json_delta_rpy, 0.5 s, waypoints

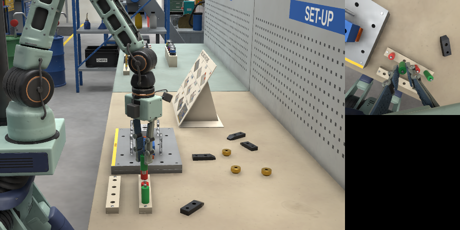R 348 -14 113, 1 0 -100, 69 -72 0, 21. Base. Camera 312 -1302 630, 9 95 -29, 100 -9 1

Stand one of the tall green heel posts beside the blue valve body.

{"arm": {"position": {"x": -14.8, "y": 72.6, "z": 45.1}, "rotation": {"roll": -0.4, "pitch": 0.4, "yaw": -5.2}, "grip": 0.07}, "base": {"forward": 0.0, "left": 0.2, "turn_left": 0.0}}
